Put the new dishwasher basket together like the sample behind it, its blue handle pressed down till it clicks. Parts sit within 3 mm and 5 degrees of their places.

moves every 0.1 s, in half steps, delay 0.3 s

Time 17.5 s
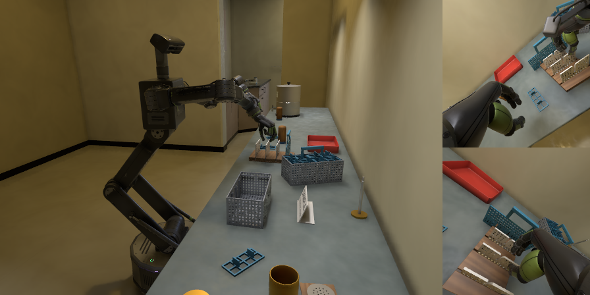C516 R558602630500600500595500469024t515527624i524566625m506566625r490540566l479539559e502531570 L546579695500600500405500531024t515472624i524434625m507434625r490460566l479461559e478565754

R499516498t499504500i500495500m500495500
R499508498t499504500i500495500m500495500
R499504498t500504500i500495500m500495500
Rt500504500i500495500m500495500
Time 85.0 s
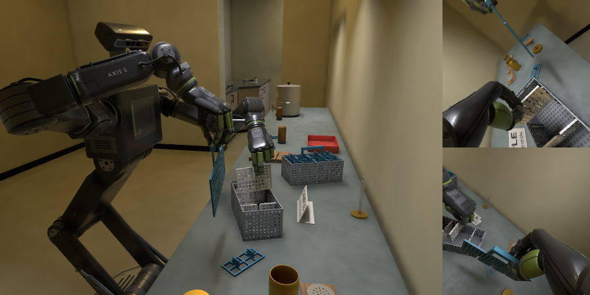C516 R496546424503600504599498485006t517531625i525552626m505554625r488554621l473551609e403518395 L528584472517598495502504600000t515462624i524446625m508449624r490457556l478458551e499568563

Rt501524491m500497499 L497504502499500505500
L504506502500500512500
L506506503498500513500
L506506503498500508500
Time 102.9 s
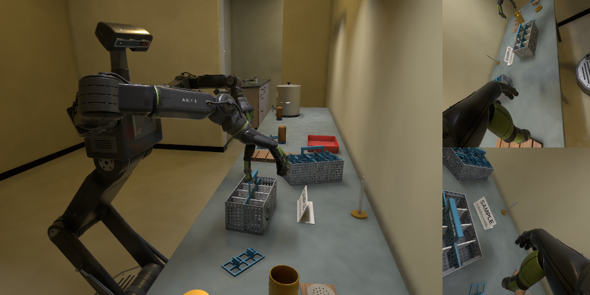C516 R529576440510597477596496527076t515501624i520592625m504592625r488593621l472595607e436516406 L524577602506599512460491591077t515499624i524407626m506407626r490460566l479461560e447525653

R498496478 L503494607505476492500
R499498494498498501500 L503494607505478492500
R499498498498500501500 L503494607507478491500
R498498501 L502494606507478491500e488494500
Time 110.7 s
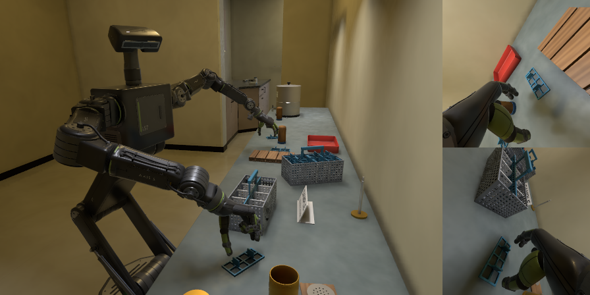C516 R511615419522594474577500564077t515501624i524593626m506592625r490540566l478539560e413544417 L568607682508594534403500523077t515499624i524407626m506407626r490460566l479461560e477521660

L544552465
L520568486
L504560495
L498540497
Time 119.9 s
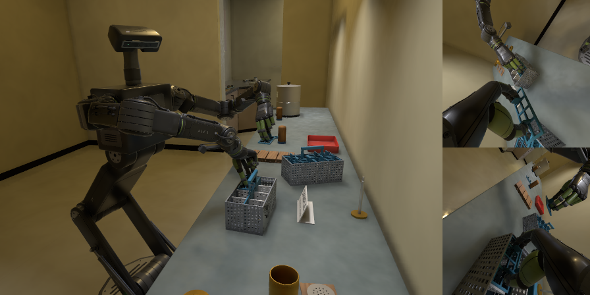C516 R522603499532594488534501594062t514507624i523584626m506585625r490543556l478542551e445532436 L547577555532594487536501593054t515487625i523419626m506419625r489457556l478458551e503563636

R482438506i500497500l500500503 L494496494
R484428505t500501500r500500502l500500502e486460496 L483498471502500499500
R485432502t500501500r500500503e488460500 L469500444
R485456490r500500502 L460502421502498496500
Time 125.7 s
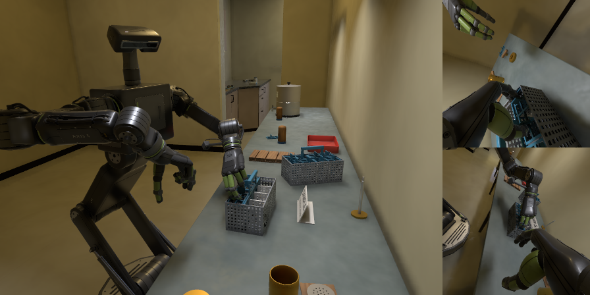C516 R468579424500600500565500576077t515501624i524593626m506593625r490540566l479539560e381533415 L511601469537592488531500595055t514489625i523419626m506419625r489457556l478458551e508579569

L497486502t501506500i501488499r500501503l500501504
L495476503i500497500m500498500r500501506l500501503
L490456506i500502500l500500502
R499496503500502500500 L485438506i500504500r500501505l500500503
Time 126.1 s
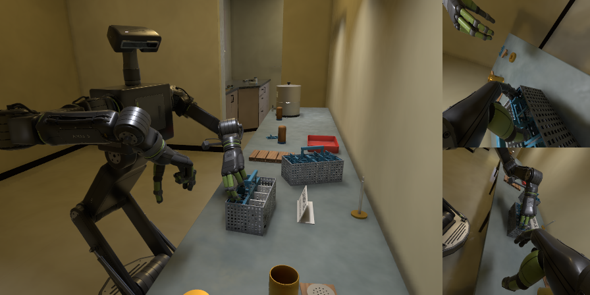C516 R468579424500600500565500576077t515501624i524593626m506593625r490540566l479539560e381533415 L511601470537592489531499595077t515499625i524406626m506408625r490459559l478460553e508579569

R499496498500508500500 L487428505r500500502
R499498494500516500500 L492430507r500500502l501500502
R499498487500526500500 L511454519499494503500
R500498484500534500500 L534478533497488506500l501500501
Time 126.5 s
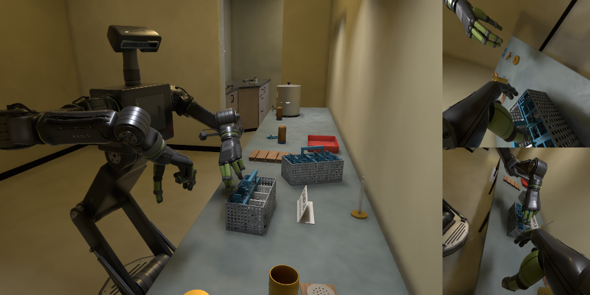C516 R468579424500600501566500575077t515501624i524593626m506593625r490540566l479539560e381533415 L509590470537592488531499595078t515500625i524407625m506407625r490460565l478460557e509575568

R500496484499538498500 L563490551495480512500l500500501
R500496484499538498500 L580490564495474515500
R500496481500538500500 L586488570495472515500
R499496479500538500500e482496506 L587486569495470515500
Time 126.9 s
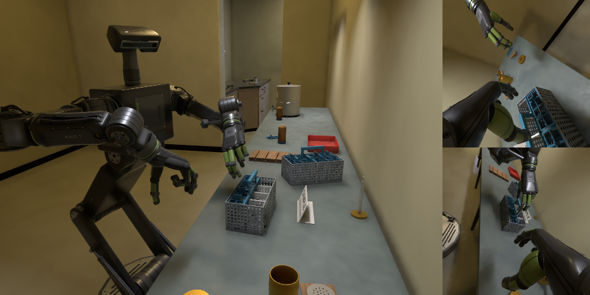C516 R468579420500600501580500560077t515501624i524593626m506593625r490540566l479539560e377533416 L513582475535593489525502597078t515500625i524407625m506407625r490460566l479460558e512571569

R498498480500538500500 L586486567496470514500
R499498482500538500500 L585488568496470514500
R499498482500538500500 L585488568496470514500
R500496481500536500500 L585488568499470514500
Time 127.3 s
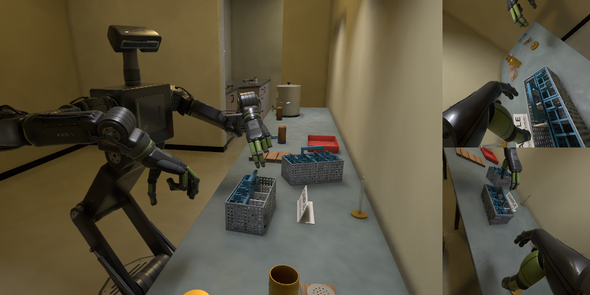C516 R468579416500600500594500534077t515501624i524593626m506593625r490540566l479539560e372534417 L532580490525596492503508600078t515500625i524407625m506407625r490460566l478461559e514572582

R499498482500536500500 L585486568499470514500
R499498482498538501500 L585488568499470514500
R499496482498538501500 L585488568500470512500
R500496481500538500500 L585486568502470511500
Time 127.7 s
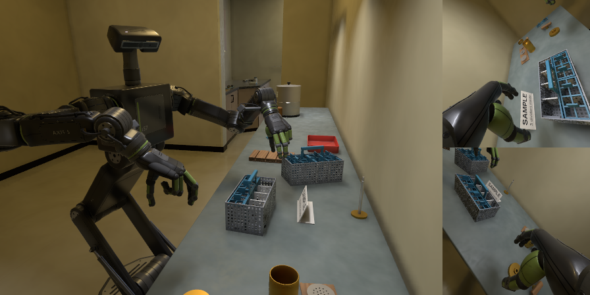C516 R468579411500600501600500506077t515501624i524593626m506593625r490540566l479539560e369534418 L551578504516599495479508597078t515500625i524407625m506407625r490460566l478461559e516570591

R500498481500538500500 L587486569503470512500
R499498482500536500500 L584488567503470512500
R499498487500528500500 L563492551502476508500
R500496493500518500500 L538492533502486503500
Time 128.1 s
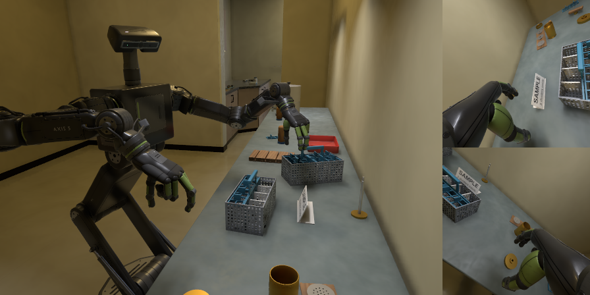C516 R468579406500600500597500477077t515501624i524593626m506593625r490540566l479539560e368535418 L570575519506600498457505590078t515500625i524407625m506407625r490460566l478461559e518565596

R499496498 L517494518501494502500
hold
hold
hold
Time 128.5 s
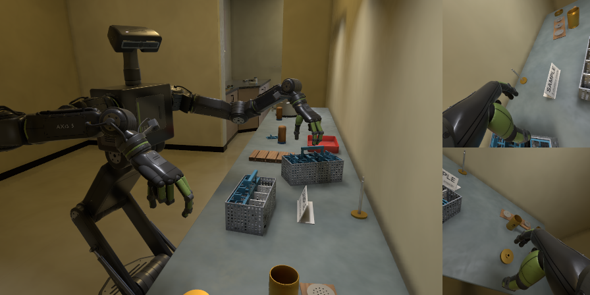C516 R468579403500600500591500459077t515501624i524593626m506593625r490540566l479539560e369534418 L582574529500600500444500583078t515500625i524407625m506407625r490460566l478461559e519559596

hold
hold
B500503503
B499512510
B498525520
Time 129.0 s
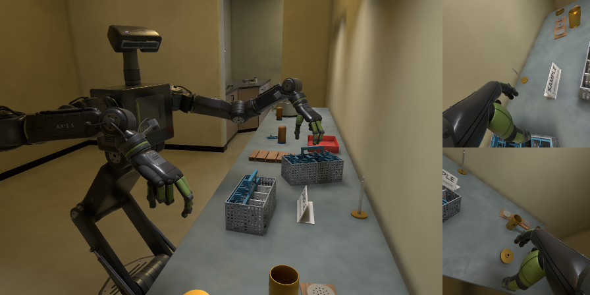C516 R468579403500600500591500459077t515501624i524593626m506593625r490540566l479539560e369534418 L582574529500600500444500583078t515500625i524407625m506407625r490460566l478461559e520558595

B497538531
B496548539
B496555545
B495558548
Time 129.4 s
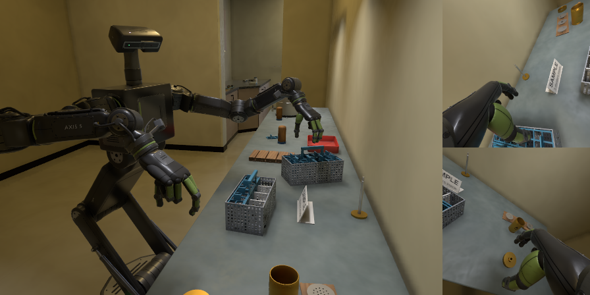C516 R474580409500600501592500462077t515501624i524593626m506593625r490540566l479539560e375534422 L584574537500600501441500581078t515500625i524407625m506407625r490460566l478461559e520558604

B494558548
B495555545
B496549540
B496541534
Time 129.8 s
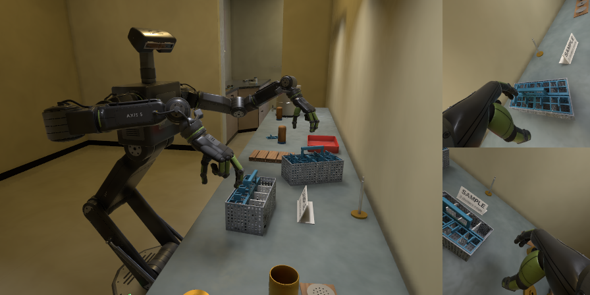C516 R501579442500600500597500475077t515501624i524593626m506593625r490540566l479539560e401534440 L593574585500600500431500572078t515500625i524407625m506407625r490460566l478461559e520558640

B497530525
B499516514
B501507506
B503511509
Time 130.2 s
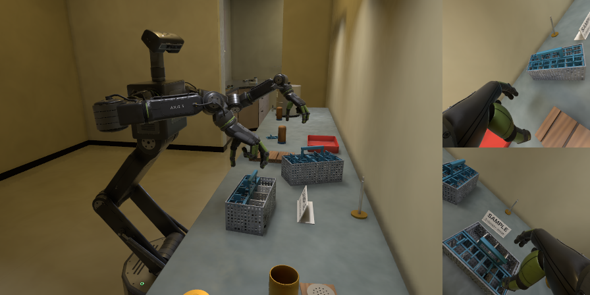C516 R521578475500600500599500487077t515501624i524593626m506593625r490540566l479539560e422535460 L595574628500600499422500563078t515500625i524407625m506407625r490460566l478461559e515558673

B506523519
B509536531
B512547540
R503492517497500499500 B513556546
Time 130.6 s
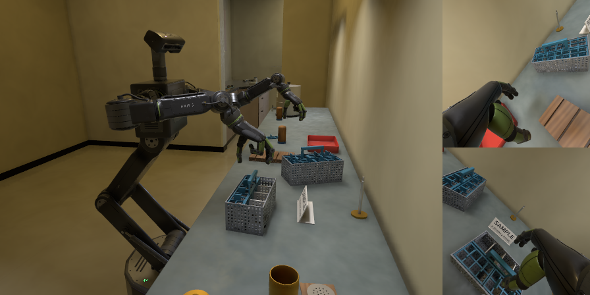C516 R526579482500600501600500490077t515501624i524593626m506593625r490540566l479539560e428535466 L594573637500600500420500561078t515500625i524407625m506407625r490460566l478461559e514558682

B514559549
B513558549
B512555547
B511548541
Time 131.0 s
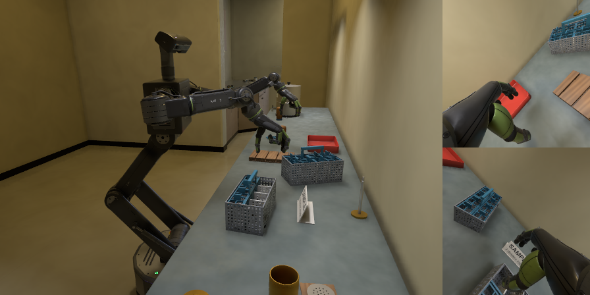C516 R547579516500600500600500502077t515501624i524593626m506593625r490540566l479539560e451534486 L597574678500600500414500551078t515500625i524407625m506407625r490460566l478461559e511558711

B509539533
B507527523
R498500492 B504514512
hold
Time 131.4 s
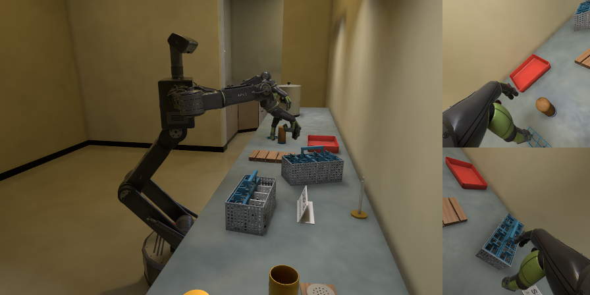C516 R566579557500600500599500516077t515501624i524593626m506593625r490540566l479539560e475535514 L592574724500600500408500538078t515500625i524407625m506407625r490460566l478461559e504558745

L498494489
hold
hold
hold
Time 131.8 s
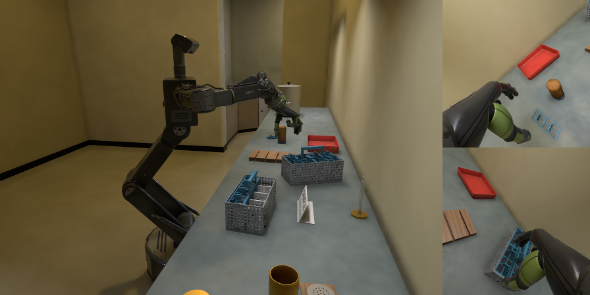C516 R571579571500600500598500520077t515501624i524593626m506593625r490540566l479539560e482535524 L590574739500600499406500534078t515500625i524407625m506407625r490460566l478461559e500559756

hold
hold
hold
R497498499 L497526502500484500500
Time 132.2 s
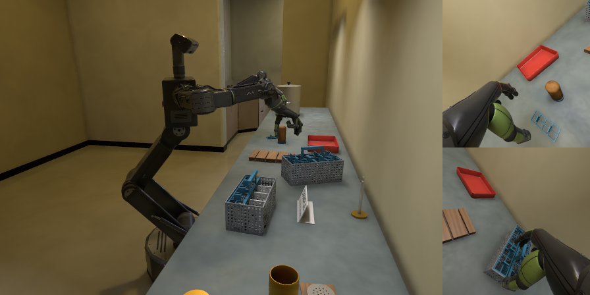C516 R571579569500600500598500520077t515501624i524593626m506593625r490540566l479539560e482534523 L590574738500600500406500534078t515500625i524407625m506407625r490460566l478461559e500558755

L495558508500468500500
L494570510500462500500
L497568511502462499500
L496572509502462499500
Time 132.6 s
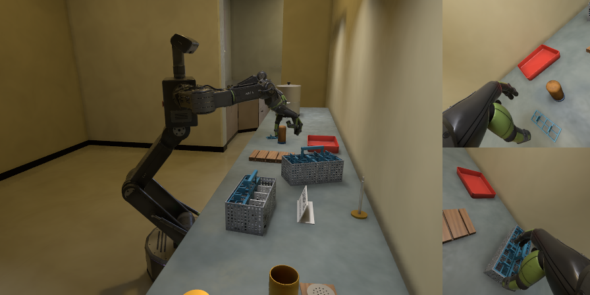C516 R571579569500600500598500520077t515501624i524593626m506593625r490540566l479539560e482535523 L590576738500600500404500530078t515500625i524407625m506407625r490460566l478461559e500560756

L495578508500464500500
L496584505500474500500
L498586504501486502500
L497574502501494502500
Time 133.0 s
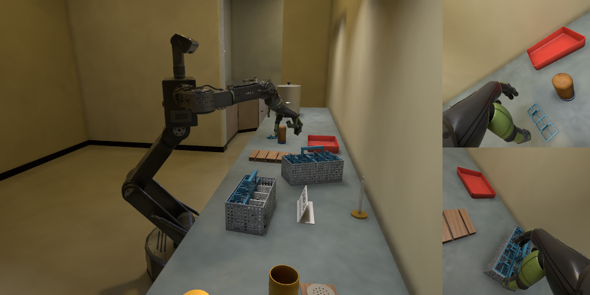C516 R571579570500600500598500520077t515501624i524593626m506593625r490540566l479539560e482534523 L590592740500600500400500501078t515500625i524407625m506407625r490460566l478461559e495569756

L498550501
L497524502
L497506502
hold
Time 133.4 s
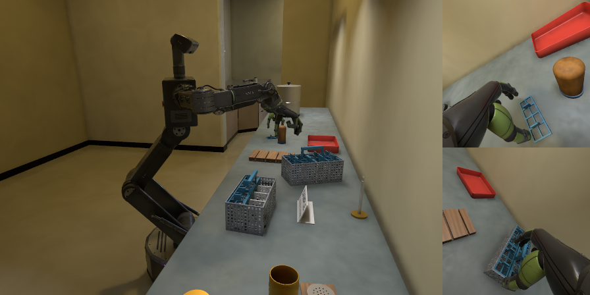C516 R571579570500600500598500520077t515501624i524593626m506593625r490540566l479539560e482535523 L590610741499600500401499488078t515500625i524407625m506407625r490460566l478461559e492577754

hold
L499514498501500497500t500496500i500506500m500505500
L499530498
L497536499t500496500i500506500m500505500
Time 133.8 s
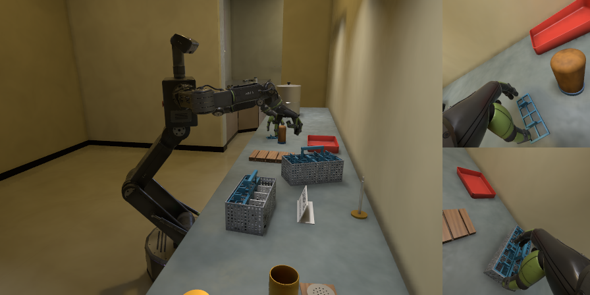C516 R571579570500600500598500520077t515501624i524593626m506593625r490540566l479539560e482534523 L590614741500600500401500488078t515500625i524407625m506407625r490460566l478461559e491578754

L498532501t500496500i500506500m500505500
L498528501t500496500i500506500m500505500
L498518501t500496500i500505500m500505500
L497510499t500496500i500505500m500505500
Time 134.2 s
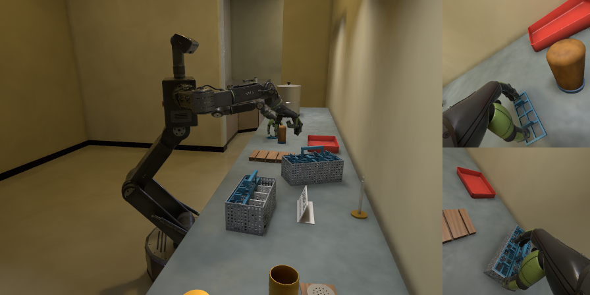C516 R571579570500600500598500520077t515501624i524593626m506593625r490540566l479539560e482534523 L590620740501600500401501488067t515496625i524414625m506412625r490460566l478461559e490581753

Lt500496500i500505500m500505500
Lt500501500i500500501m500505500
L497500502t500500499i499500500m500501500
Lt500491499i499504499m500503499r500500499l501500500
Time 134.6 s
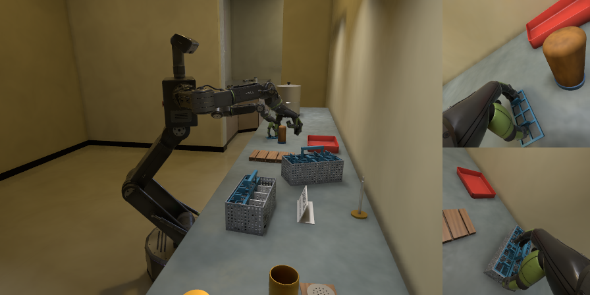C516 R571579570500600500598500520077t515501624i524593626m506593625r490540566l479539560e482534523 L590624740501600500401501488057t515492625i524420625m506419625r490460566l478461559e490582752

Lt501481499i499509499m500506499r500500497l501500498
Lt501476498i500511499m500510498
L498492501t501478498r500500497l501500497
R500496496 L498486501t501477497i499513498m500512497r500500497
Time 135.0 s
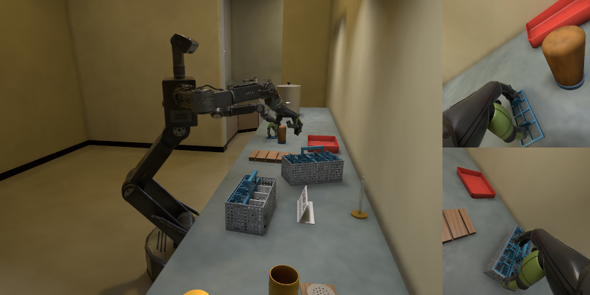C516 R571579570500600500598500520077t515501624i524593626m506593625r490540566l479539560e482534523 L590624740501600500401501488055t515491624i523421625m506421625r490460566l478460559e490582752

R512492458 L501466502l501499498
R527486416 L498444501r500500497l500500498
R533484399 L499418498
R533486399 L497400499500502500500r500499497l500500498e516460516
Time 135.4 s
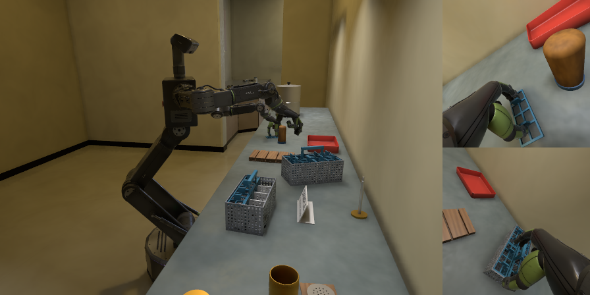C516 R572579568500600500598500520077t515501624i524593626m506593625r490540566l479539560e482535523 L590622740501600500401501488054t515489624i524421625m507421625r490460562l479460555e490582752

R533484399 L492402498498512501500e513458518
R532484404 L484418493498522501500e506466518
R525486425 L479444489500530500500t502477497r500499498l500499498
R516490449 L475470485500536500500
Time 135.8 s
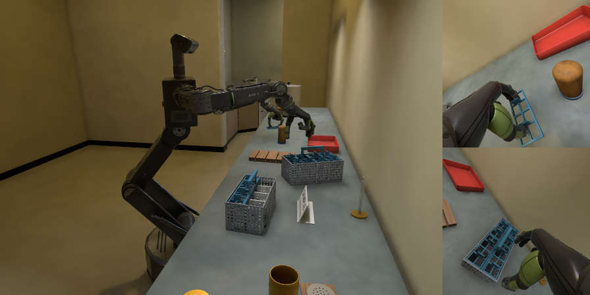C516 R578576549500600501598500520077t515501624i524593626m506593625r490540566l479539560e482535523 L590606740501600500401501488054t515490624i524421625m507421625r490460559l479460553e492576755

R508494474 L473480486498538501500
L473482486498538501500r500499499l500499500
L473482486497538499500
L473482486497538499500
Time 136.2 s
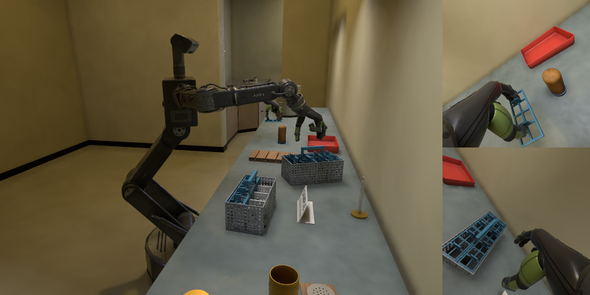C516 R585574531500600501598500520077t515501624i524593626m506593625r490540566l479539560e486533525 L585594737501600501401501513054t515490624i524421625m507421625r490458557l478459551e491571759

R496496500 L474482483500538500500
R498496501500498500500 L474480483500538500500
R498496501 L475480485498538501500
L473482486498538501500
